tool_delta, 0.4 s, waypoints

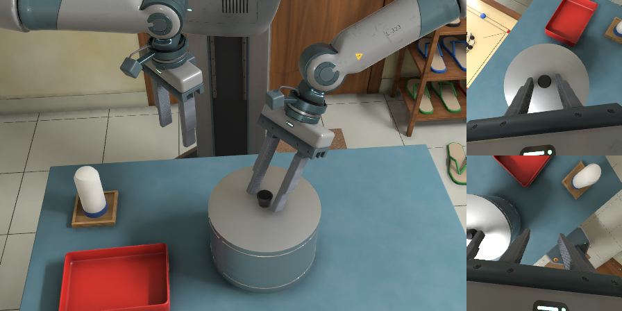R -120 748 819, 0 100 0, -65 0 76, 65. L 48 801 692, -36 87 -34, -70 0 72, 50. Base. Camera 965, -1 71 71, 100 2 0

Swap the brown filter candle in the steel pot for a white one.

R500500500 L500500500501501500460 B500500500
